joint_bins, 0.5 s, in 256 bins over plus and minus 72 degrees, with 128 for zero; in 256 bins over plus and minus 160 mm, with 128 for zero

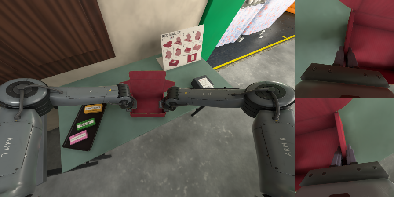R joints 92 23 -121 98 -53 -23 -18, 536 -119 46, 38 0 -93, 1 -100 1, 15. L joints 94 22 -120 98 -59 -17 -15, 521 120 59, 29 3 -96, 1 -100 -3, 13. Torso joints 420. Base. Head 0 62. Camera 225 0 734, 47 0 -88, 0 -100 0

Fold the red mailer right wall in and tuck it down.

126 129 127 128 134 124 126 26 128 129 128 128 128 128 127 85 128 128 128 128 128 128
